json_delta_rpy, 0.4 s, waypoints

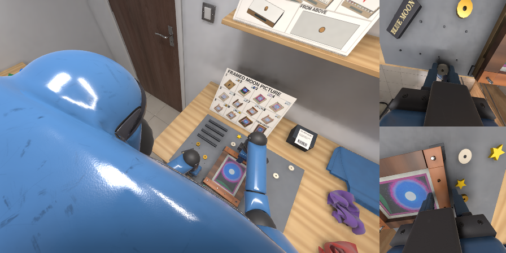R 482 21 57, -1 0 -100, 99 10 -1, 47. L 234 178 35, 0 0 -100, 10 -99 0, 28. Base. Camera 80 46 862, 38 35 -86, 68 -74 0

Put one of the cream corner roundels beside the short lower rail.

{"right": {"position": {"x": 20.0, "y": 29.9, "z": 54.9}, "rotation": {"roll": 0.0, "pitch": -0.1, "yaw": 0.0}}, "left": {"position": {"x": 10.3, "y": -47.3, "z": 44.2}, "rotation": {"roll": 0.0, "pitch": 0.1, "yaw": 0.0}, "grip": 0.00}, "base": {"forward": 0.1, "left": 0.1, "turn_left": 0.0}}
